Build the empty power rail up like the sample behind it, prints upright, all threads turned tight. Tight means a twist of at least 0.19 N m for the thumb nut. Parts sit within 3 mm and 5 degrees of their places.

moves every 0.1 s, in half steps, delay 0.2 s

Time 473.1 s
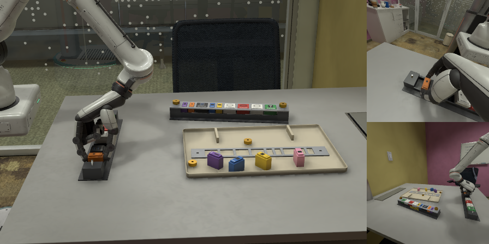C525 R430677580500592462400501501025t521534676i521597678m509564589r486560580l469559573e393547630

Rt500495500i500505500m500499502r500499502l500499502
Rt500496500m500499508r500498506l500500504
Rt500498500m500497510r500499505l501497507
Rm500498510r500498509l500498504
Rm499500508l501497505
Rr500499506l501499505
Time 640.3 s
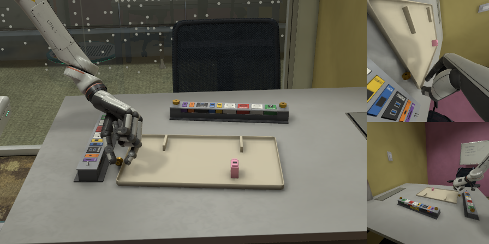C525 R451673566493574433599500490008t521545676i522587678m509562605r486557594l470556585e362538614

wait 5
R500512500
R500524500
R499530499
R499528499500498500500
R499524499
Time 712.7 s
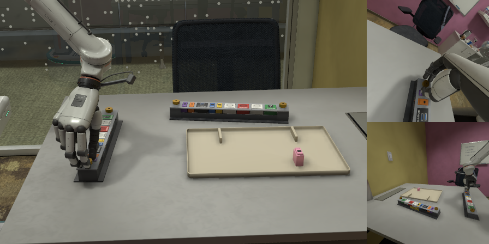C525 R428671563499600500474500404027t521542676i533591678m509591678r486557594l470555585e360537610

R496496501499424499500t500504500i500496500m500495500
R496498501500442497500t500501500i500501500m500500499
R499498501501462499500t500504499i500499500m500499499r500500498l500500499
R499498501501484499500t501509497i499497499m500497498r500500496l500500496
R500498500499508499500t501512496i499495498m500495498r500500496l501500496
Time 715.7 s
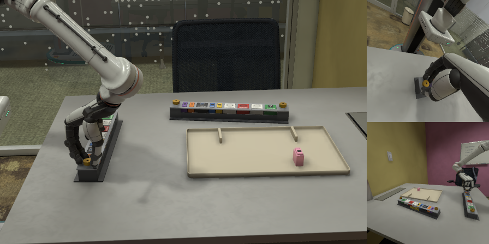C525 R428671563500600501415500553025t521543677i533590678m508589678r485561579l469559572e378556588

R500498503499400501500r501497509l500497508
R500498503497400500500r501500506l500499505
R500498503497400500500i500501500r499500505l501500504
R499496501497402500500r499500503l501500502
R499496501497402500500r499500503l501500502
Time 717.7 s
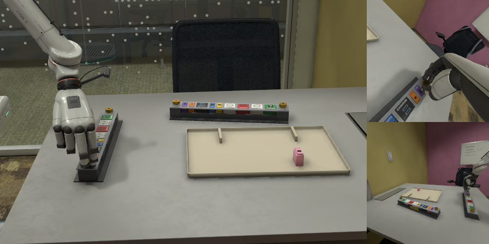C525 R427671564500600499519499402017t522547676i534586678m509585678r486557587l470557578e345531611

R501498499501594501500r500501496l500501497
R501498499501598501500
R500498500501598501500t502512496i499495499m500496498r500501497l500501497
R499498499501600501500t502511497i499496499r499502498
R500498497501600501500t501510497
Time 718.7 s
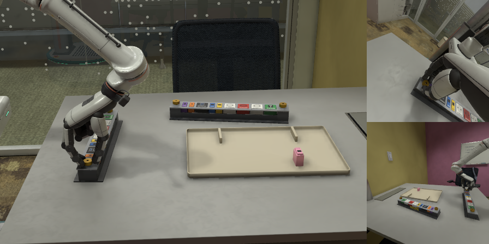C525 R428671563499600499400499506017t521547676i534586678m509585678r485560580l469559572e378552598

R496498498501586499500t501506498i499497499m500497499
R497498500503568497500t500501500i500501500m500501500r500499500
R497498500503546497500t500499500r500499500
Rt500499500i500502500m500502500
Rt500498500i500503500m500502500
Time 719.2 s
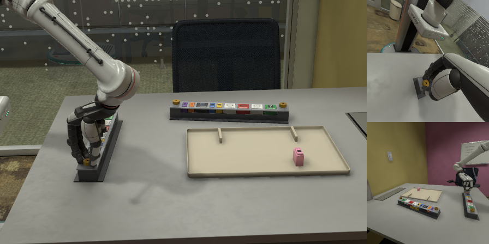C525 R428671563499600500433499574019t521546677i534586678m509586678r486560580l469559572e377556586

Rt501498500i500503500m500503500
Rt501497500m500503500
Ri500501500r500499502l501498503
Ri500501500r500499505l500499505
R499498501500488500500m500501500r500499505l501496506
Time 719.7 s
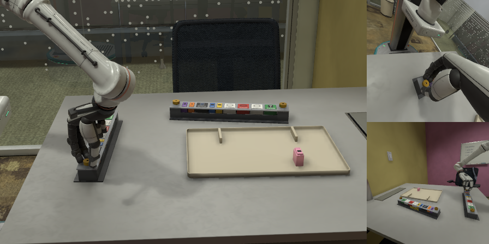C525 R428671563500600501436499577026t521543677i534590678m509590678r486560580l469559572e376555585

R499498501500468500500r500498509l501498507
R500498503499442499500l501499506
R499498501499422499500r500499506
R500498503499408501500r500500503l501500503
R500498503499404501500r500500502
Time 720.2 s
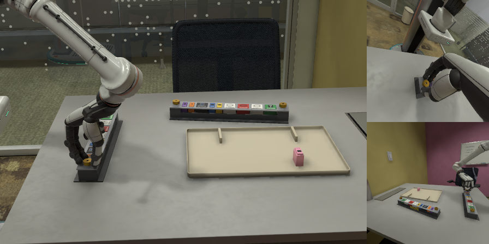C525 R428671563501600501415500553028t521542677i534591678m509591678r486557591l469556582e378556588

R500498503499400501500
R499496501497400500500r500500501
R499498501497402500500
R497496503497400500500
R497496503497402500500
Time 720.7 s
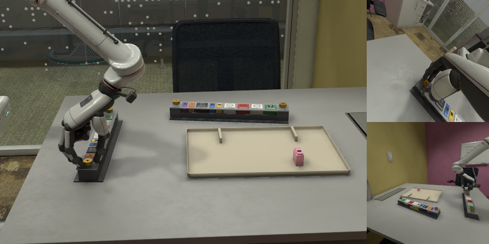C525 R428671563500600501407501464028t521542677i534591678m509591678r486557594l470555584e376549601

R499496501497402500500
R499498501497402500500
R497498503499404499500
R497498503499406499500t500505500i500496500m500495500
R497498503499414499500
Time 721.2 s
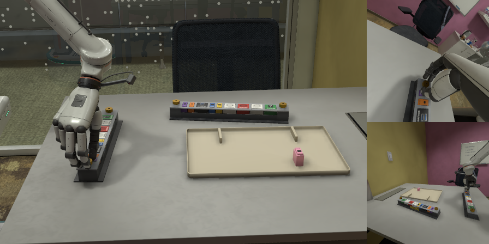C525 R428671563499600500474500403028t521542677i534591678m509591678r486557594l470555585e360537610

R497498503501424499500t500505500i500496500m500495500
R496498501501440499500t500501499i500501500m500500499
R496498501500462497500t500505498i500499499m500499499r500500498l500500498
R499498501500484497500t500510497i499497499m500496498r500500496l501500496
R500498500499506499500t500512497i499495499m500495498r500500496
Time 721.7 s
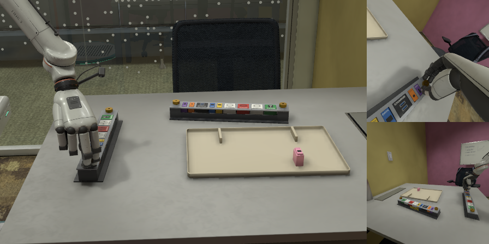C525 R427671564498600500542500409020t522546676i534587678m509587677r486557594l470555584e343531610

R500496500499530499500t500508498i499496499r500500496l501501496
R501496499500552500500t500507498r500500496l501501496
R501498499500570500500t501508498r500500496
R501498499500584500500t502510497m499495498r500501496l500501497
R501498499500590500500t502511497i500496499r500501496l500501497
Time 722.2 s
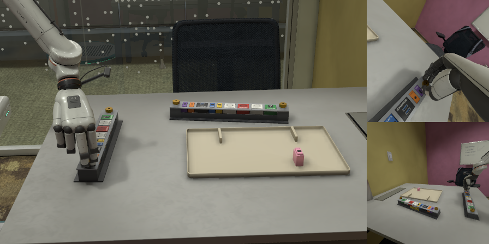C525 R428671564500600500519500402017t521548676i533586677m509586677r486557587l470556578e345531611

R501498499501598501500t502512497r500501496l500501497
R499498499501598501500r499501497l500501497
R499498499501598501500t503512497i499496499m500495499r499501497
R500500497501598501500i499495499r499502498l500501498
R500500497501600501500l500501499
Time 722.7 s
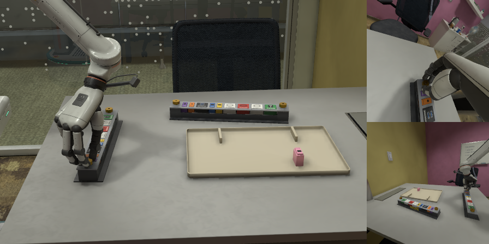C525 R428671564500600499436500423015t521549676i534585677m508585677r486558581l469558574e364540609

R497500497501600501500m500495498r500502499
R497500497503600500500
R497500497503598500500
R496500498501598499500
R496500498501598499500
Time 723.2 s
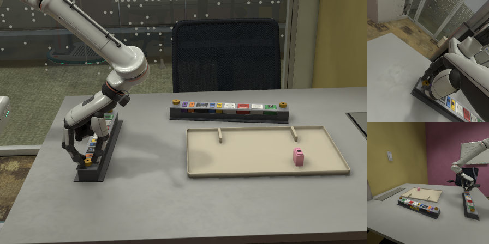C525 R428671563499600499400499506015t521549676i534585678m508584677r486560580l469559572e378552598

R496498498503584497500t501506498i499497499m500498499
R496498498503570497500t500501500i500501500m500500501
R497498500501546499500t500499500m500501500
R497498500501520499500t500499500i500502500m500502500
R497500500501492499500t501498500i500502500m500502500
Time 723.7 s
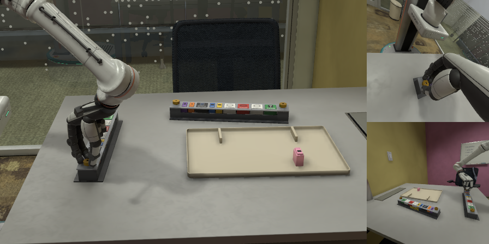C525 R428671563499600499433500574017t521547676i534586678m508585678r486560580l469559572e377555586

R499500501501466499500t501498500i500503500m500503500
R499498501501442499500t501497500i500503500m500504500
R499498501500422500500m500502500r500499501l500499501
R500498503499408501500t500498500m500502500r500500505l501498505
R500498503497404500500i500501500r500498505l500498504
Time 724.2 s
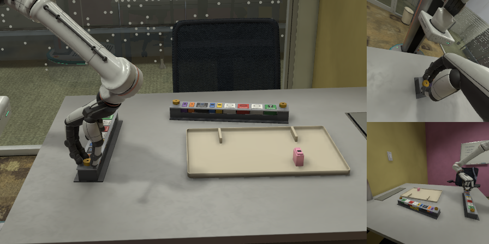C525 R428671563500600501415500553024t522544676i534590678m508590677r486560580l469559572e378556588

R500498503497400500500r500498510l501498508
R499496501499400501500r500498507l500499505
R498498504499400501500t500499500r500499506l501500504
R497498503497402500500r500500503l501500502
R499496501497402500500r500500503l501500502
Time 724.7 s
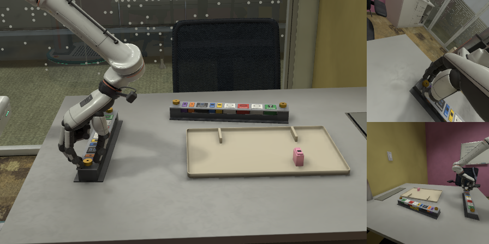C525 R428671563500600501407500464027t522543676i534591678m508591677r486557590l469556581e376549601

R499496501497402500500l500500502
R497496503499402499500l500499502
R497498503499402499500
R497498503499406499500t500504500i500496500m501496500
R497498503499412499500
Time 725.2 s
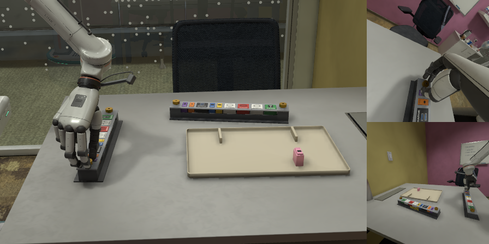C525 R428671563499600500473500404028t522542676i534591678m508591677r486557594l469556584e360537610

R496496501500424497500t500504500i500496500m500496500
R496498501500440497500t500499500i500501500m500501500
R497498503499462499500t500504499i499499500m500499500r500500499l501500499
R499498501t500510498i499496499m500496499r500500496l501501496
R500498500501508499500t501513496i499493498m499494498
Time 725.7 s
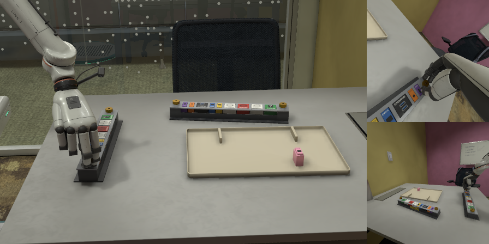C525 R427671564499600499542500409022t522545676i534588678m509588677r486557594l469555584e343531610

R500498500501530499500r500500496l501501496
R501498499500552500500t501512497i499493498m500494498r500500496l501501496
R501498499500570500500r500500496
R501498499500582500500r500501496l500501497
R501498499500590500500r500501496l500501497
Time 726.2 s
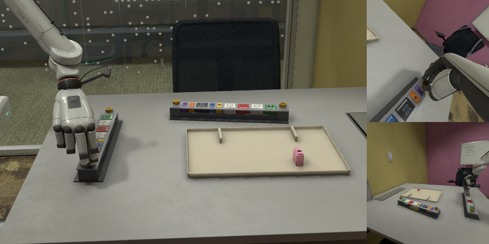C525 R428671564500600500519500402017t521547676i534586678m509585677r486557588l470557578e345531611

R501498499500598503500
R501500499500600503500t502513496i499495499r499501496l500501497
R499500499501600501500
R499498499501598501500
R499500499501598501500t503512496r500502498l500501499
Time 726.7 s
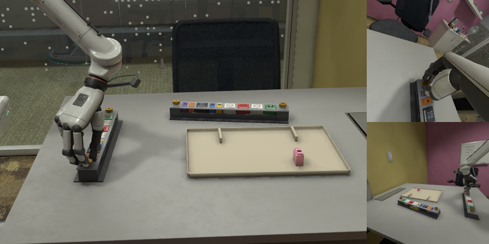C525 R428671564500600499436499423017t521548676i534586678m509586678r486558582l470558574e365540609

R499500499501598499500
R497500497501598499500
R497500497503600500500
R497500497503598500500
R496498498501596499500i499494498r499501499
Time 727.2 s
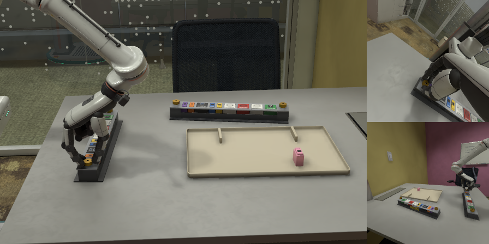C525 R428671563500600499400500506017t522547676i534586678m509585677r486560580l469560572e378552598

R496498498501588499500t501506499i499497499m500498499r500501500
R496498498503570497500t500501500i500501500m500501500r500499500
R497498500503544497500t500499500r500499500
R497498500501520499500t501499500i500502500m500502500
Rt501498500i500502500m500502500
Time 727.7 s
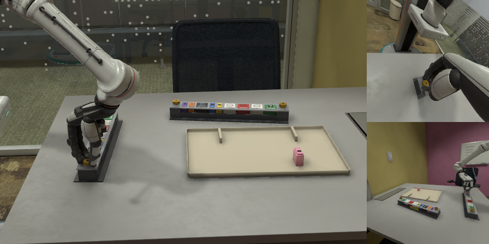C525 R428671563499600500433500574019t521546676i534587678m509586678r486560580l469560572e377555586

Rt501498500i500503500m500503500
hold
Ri500502500m500502500r500499502l500499502
Rt500499500l501497507
R499498501500488500500i500501500m500501500r500498508l500498505
R499498501500466500500l501497505
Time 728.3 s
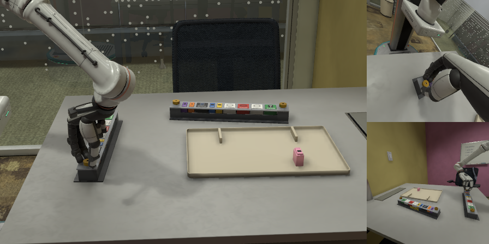C525 R428671563499600500436499577025t522543676i534590678m509590678r486559580l469559573e376555585

R499500501500442500500t499499500l501498504
R499500501500420500500r500500503l501498504
R500498503500410500500r500500503l501500502
R500496503497404500500r500500503l501500503
R500498503497402500500r500500503
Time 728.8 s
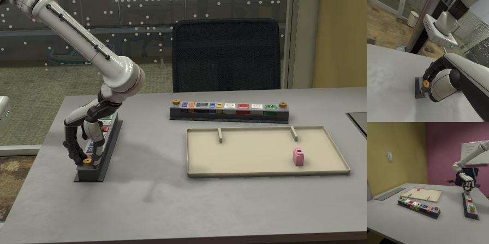C525 R428671563500600501411499545027t521542676i534591678m509591678r486557589l469555581e378555590

R500498503499400501500r500500503
R499496501499402501500
R499496501497400500500
R499496501497402500500
R500498503497402500500
